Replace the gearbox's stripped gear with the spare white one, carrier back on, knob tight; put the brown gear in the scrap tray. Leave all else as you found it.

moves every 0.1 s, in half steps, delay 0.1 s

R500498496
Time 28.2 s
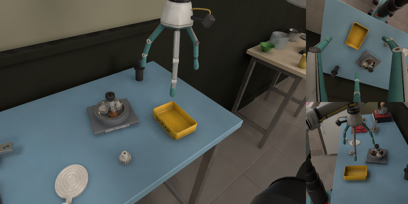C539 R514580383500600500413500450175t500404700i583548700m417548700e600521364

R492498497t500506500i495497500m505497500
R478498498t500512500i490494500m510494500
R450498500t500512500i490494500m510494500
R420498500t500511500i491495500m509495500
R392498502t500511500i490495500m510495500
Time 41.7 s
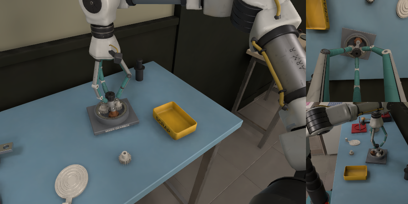C539 R466604385500600500400500503030t500478700i518511700m481511700e554525368

R500496496500492500500t500503499i497498499m504498499
R500498496500452500500t500508498i491495497m510495497
R500498496500410500500t500511497i486492495m515492495
R500498496500380500500
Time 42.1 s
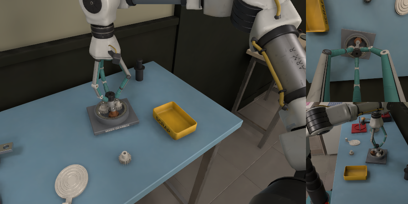C539 R467604385500600500403500475025t500481699i516510699m482509700e555526369

R500498498500362500500i489492496
R498498498500356500500m514494495e501528514
R498496496500354500500t500508498i490493497m513495496
R498496496502352500500m512495496
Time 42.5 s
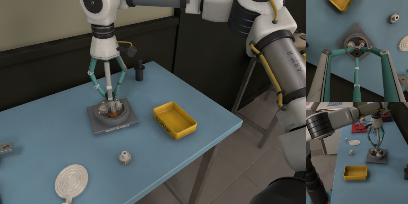C539 R467604385500600500442500419025t500481699i516509699m483509699e555530371

R498496496502352500500
R500498496500352500500i489493496
R500498496500352500500t500507498i490494497m510495497e501522510
R500498496500352500500i491494497
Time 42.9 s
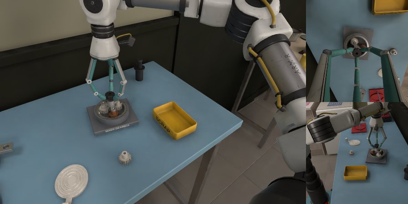C539 R467604385500600500531500405026t500480699i516509699m483509699e555534373

R498496496500350500500m510496497
R498496496500350500500
R498498496500352500500
R500498496500352500500
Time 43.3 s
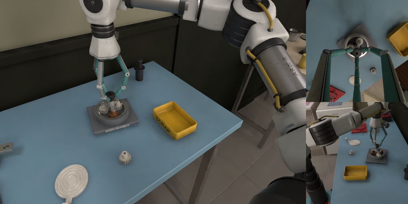C539 R467604385500600500591500459026t500481699i517509699m483510699e555537374

R500496494500352502500e503518508
R500496496500352500500
R500496496500352500500
R500498496500352500500
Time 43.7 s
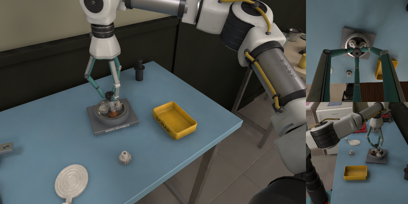C539 R466604385500600500592500540026t500481699i517509699m483510699e555540375

R500498496500352500500
R500496496500352500500
R500496496500352500500i489493496m511494496e500514504
R500498496500352500500i490494496m510495496
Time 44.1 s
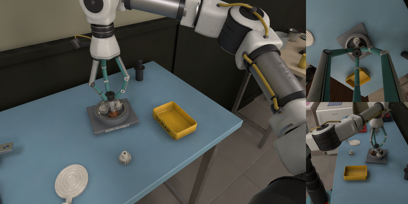C539 R466604385500600500533500594026t500481699i517509699m483510699e554543376

R500498496500352500500
R500498496500350500500
R500496496500350500500t500508498i488492496m512494496
R500496496500354500500m513493496e502514504
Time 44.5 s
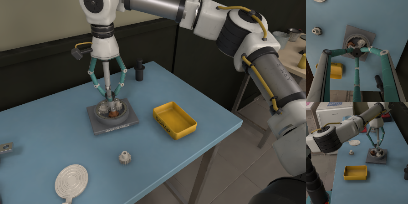C539 R466604385500600500452500588025t500481699i516510699m483510699e554545377

R500496496500372500500t500509498
R500496496500396500500
R500498496500432500500
hold
